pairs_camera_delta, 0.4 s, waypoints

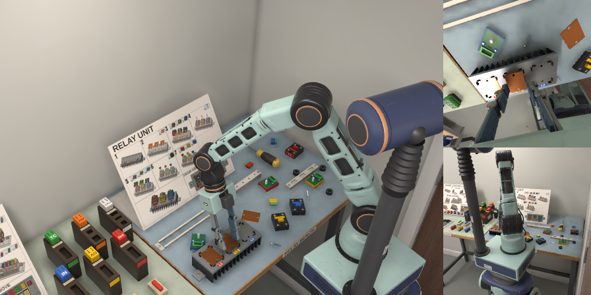R 19 273 1674, 20 87 44, 71 -44 55, 44. Base. Camera 1382, 4 -76 -65

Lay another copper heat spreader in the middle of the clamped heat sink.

position x=+2 y=+6 z=+5 rotation rx=+0.0 ry=+0.3 rz=+0.5 grip=-4
